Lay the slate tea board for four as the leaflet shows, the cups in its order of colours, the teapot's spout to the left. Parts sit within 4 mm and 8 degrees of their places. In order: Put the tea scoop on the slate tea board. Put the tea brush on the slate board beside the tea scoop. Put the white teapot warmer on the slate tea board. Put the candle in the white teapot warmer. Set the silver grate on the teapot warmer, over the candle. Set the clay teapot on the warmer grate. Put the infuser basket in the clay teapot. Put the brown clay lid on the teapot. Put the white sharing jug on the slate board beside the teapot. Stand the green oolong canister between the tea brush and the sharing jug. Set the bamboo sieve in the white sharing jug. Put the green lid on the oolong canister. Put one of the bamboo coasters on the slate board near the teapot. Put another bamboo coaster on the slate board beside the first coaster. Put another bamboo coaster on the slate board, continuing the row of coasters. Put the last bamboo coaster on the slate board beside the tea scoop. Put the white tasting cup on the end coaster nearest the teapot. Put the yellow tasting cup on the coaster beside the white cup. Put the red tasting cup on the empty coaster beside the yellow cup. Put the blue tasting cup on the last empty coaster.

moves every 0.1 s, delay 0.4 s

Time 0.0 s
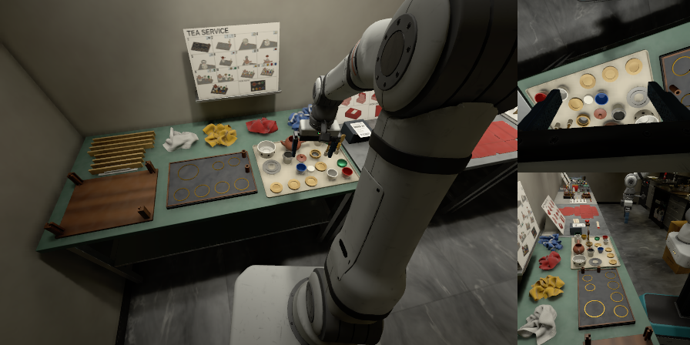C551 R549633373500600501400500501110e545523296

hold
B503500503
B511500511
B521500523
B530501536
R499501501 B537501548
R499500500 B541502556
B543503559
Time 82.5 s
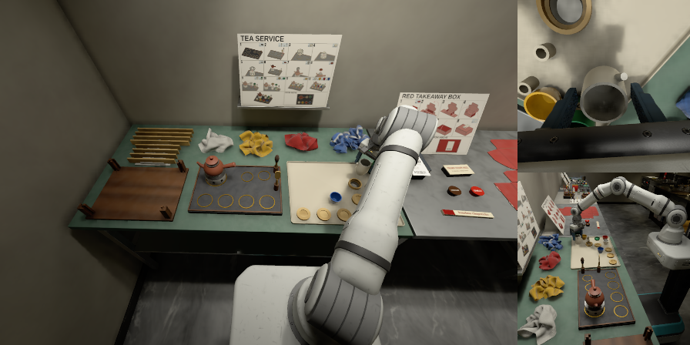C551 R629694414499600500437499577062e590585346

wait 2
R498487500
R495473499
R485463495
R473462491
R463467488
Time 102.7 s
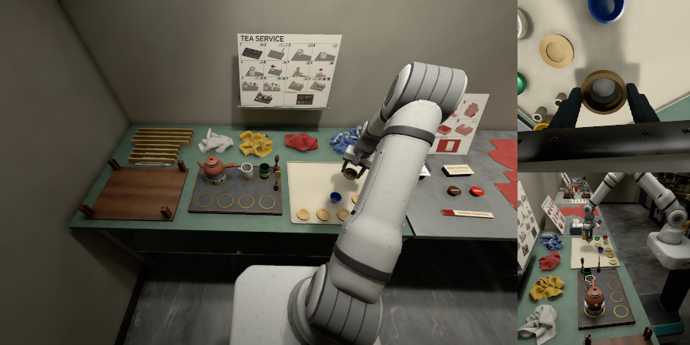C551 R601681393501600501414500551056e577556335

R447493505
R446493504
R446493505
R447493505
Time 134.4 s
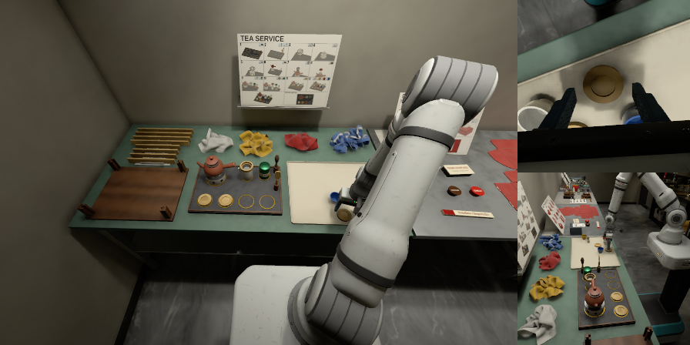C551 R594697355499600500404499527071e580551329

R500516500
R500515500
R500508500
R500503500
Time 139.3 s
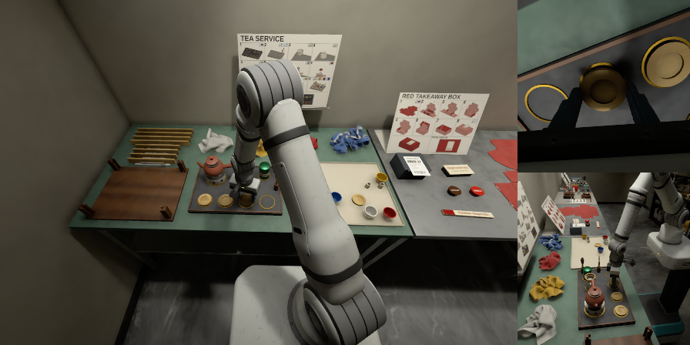C551 R491696369499600500404500528056e509554332

R500509502
R500506501
R500503500
R500501500500500500512
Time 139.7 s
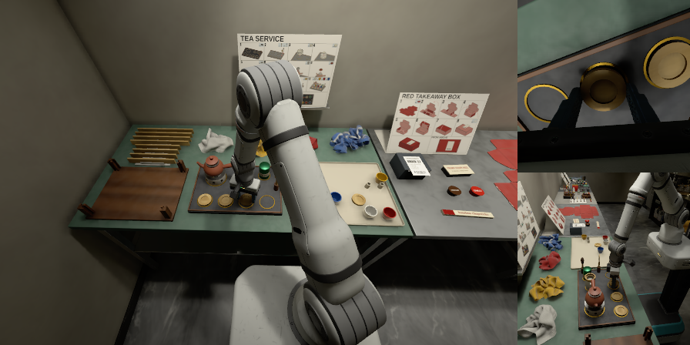C551 R491696369500600500404500527056e509554333

hold
hold
hold
hold
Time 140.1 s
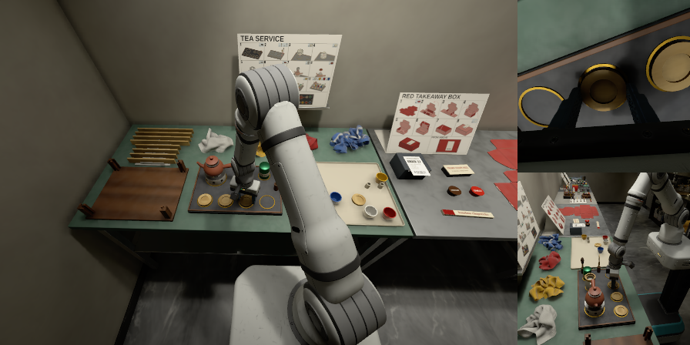C551 R491700369500600500404500527056e508557335

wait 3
R502487500
R505473500500500500503
R517466499
R529467500
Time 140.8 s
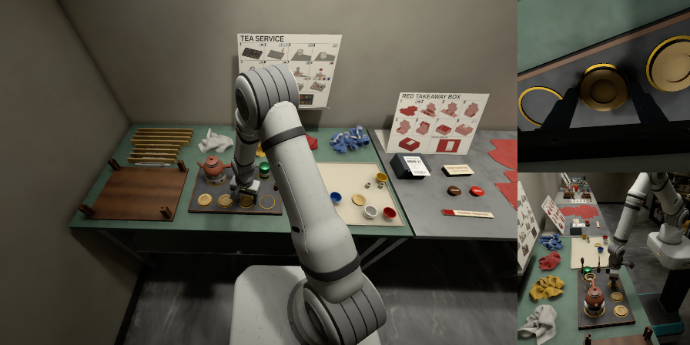C551 R491700369500600500404500527068e508557335

R541475501
R549484501
R552492501
R552498501
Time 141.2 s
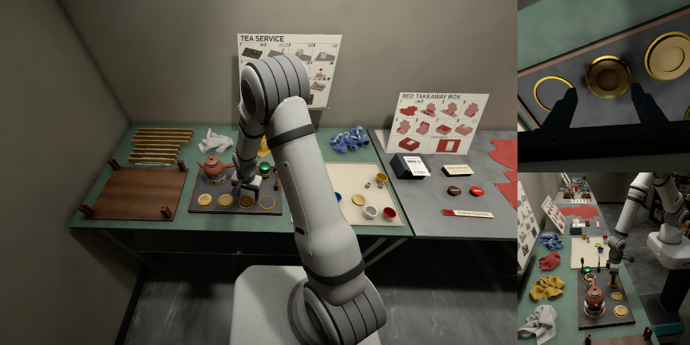C551 R493692369500600500404500527068e513549330

R553501501500500500500
R553502501
R553502502
R553502501
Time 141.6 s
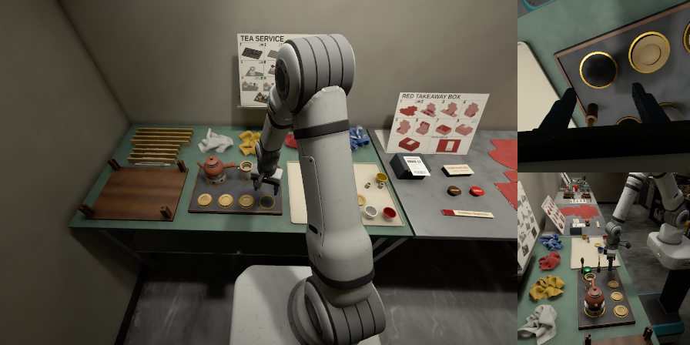C551 R511682370500600500404500527071e526542327

R553503501
R553503501
R553503502
R553502502
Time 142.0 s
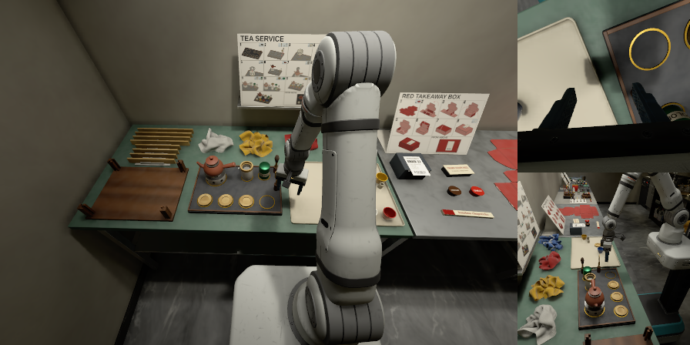C551 R538683371499600500404500527071e540542329

R553502501
R553502501
R553503501
R553504502500500500500
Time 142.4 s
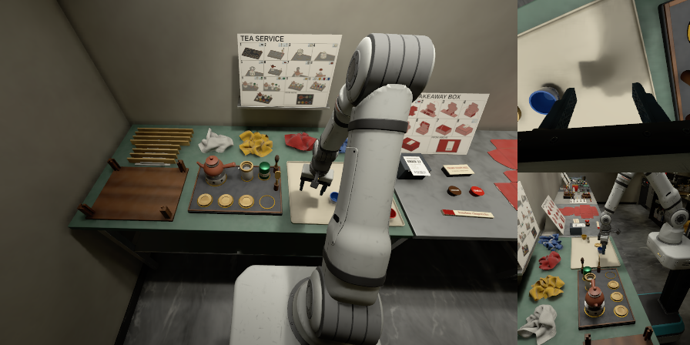C551 R558684371500600500404500527071e554543329

R552506502
R551509502
R548515501
R543521501
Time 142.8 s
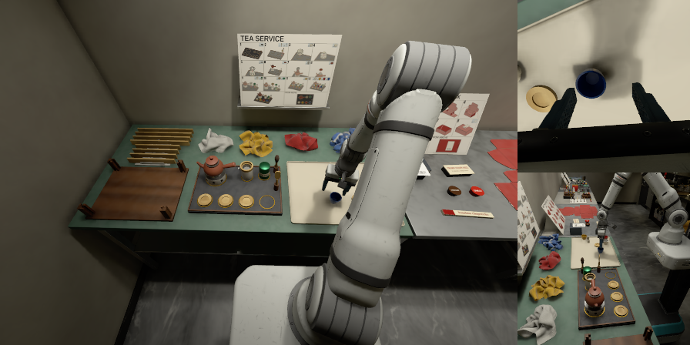C551 R584685372500600500404500527071e568546329

R529523501
R514521501
R504512500
hold
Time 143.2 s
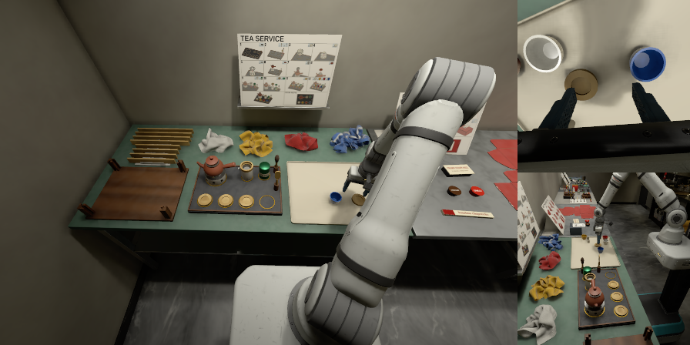C551 R604688373499600500404499527071e582553330

hold
hold
R499508501
R499515501
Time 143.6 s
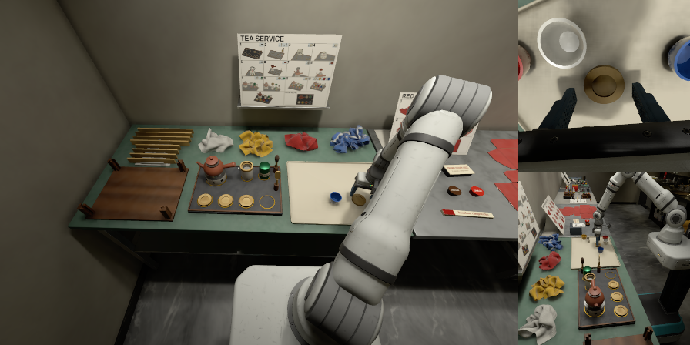C551 R615697374499600499404500527071e589560333

R499514500
R500507500
R500503500
hold
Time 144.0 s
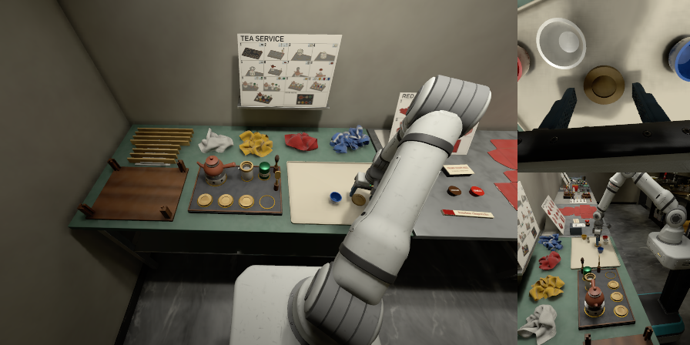C551 R615698374500600500404500527071e589561333

hold
R500499500501500500477
hold
hold
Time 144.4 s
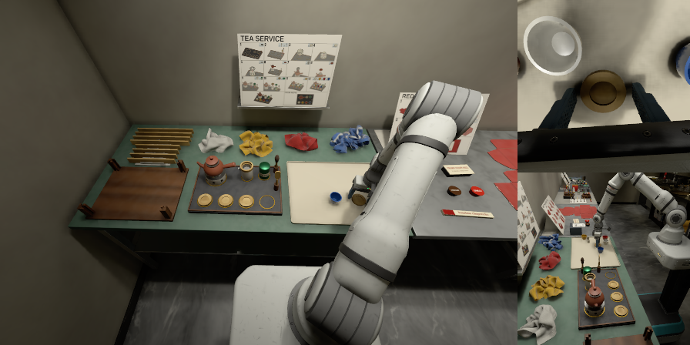C551 R615703374500600500404500527071e590564335

hold
hold
hold
hold
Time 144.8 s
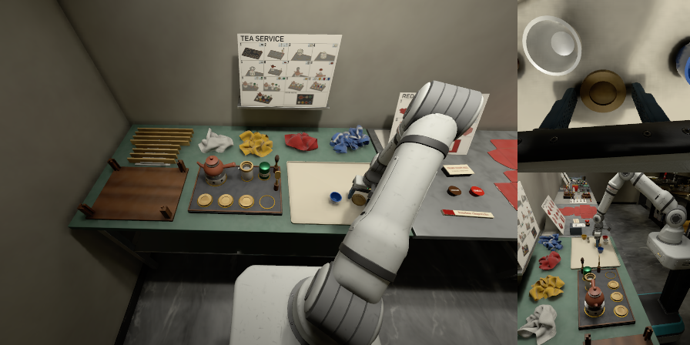C551 R615703374500600500404500527070e590564335

hold
R499487500
R496474500
R486464499
R474462498
R461470498499500500500
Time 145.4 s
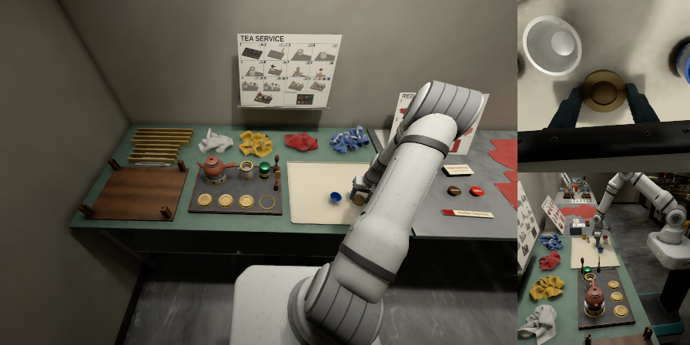C551 R615703374500600500404500527056e590564335

R451481497
R447491498
R447496498500500500500
R446499497
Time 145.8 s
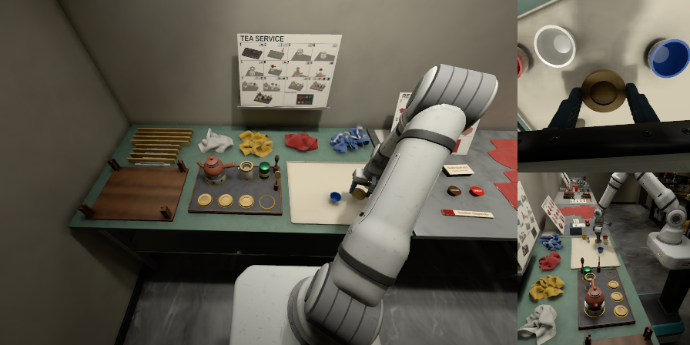C551 R611691374500600501404500527056e583553329

R445500497
R446500498
R446500497
R446500497
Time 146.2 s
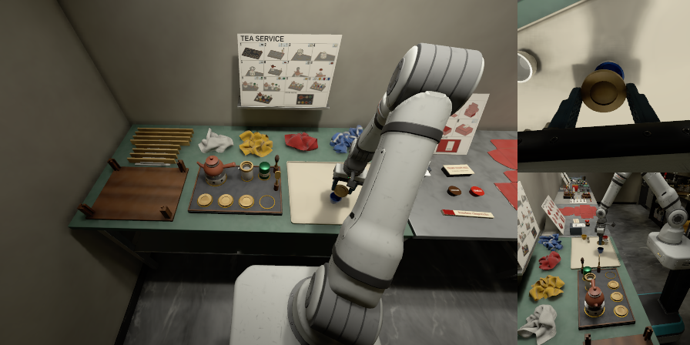C551 R586684372501600500404501527056e569545328

R446500497
R446501498
R446501498
R446503498
